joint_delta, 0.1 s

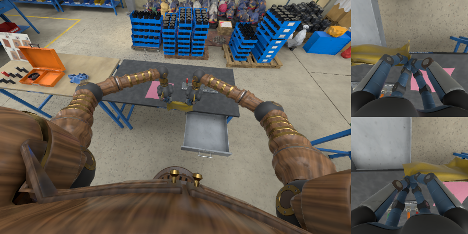R joints 26 62 -89 83 63 -85 13, 708 -33 961, 0 5 -100, 71 71 4, 0, tips 0 -6 182, 13 0 177, 2 9 182, -10 2 184. L joints 41 67 -97 89 69 -81 6, 708 171 960, 0 -5 -100, -71 71 -3, 0, tips 0 10 179, 20 0 179, 1 -4 181, -12 1 179. Torso joints 515. Base. Camera 105 9 1743, 50 8 -86, 15 -99 0

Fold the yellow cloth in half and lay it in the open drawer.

R501500499503500499501500t500520488i484500490m498474482r530497483 L501500500503500499501500t500486492i478500488m499525486r522499486 B500500500
